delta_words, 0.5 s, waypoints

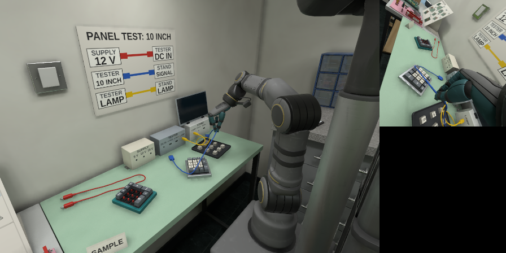R 102 329 743, 0 100 1, -100 0 -5, 0, tips 13 36 105, 15 42 105, 5 38 52. Base. Camera 481, -1 39 92, 100 2 0

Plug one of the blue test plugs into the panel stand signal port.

R right 30 up 28 away 24t501517493i502483493m500500500 B500500500
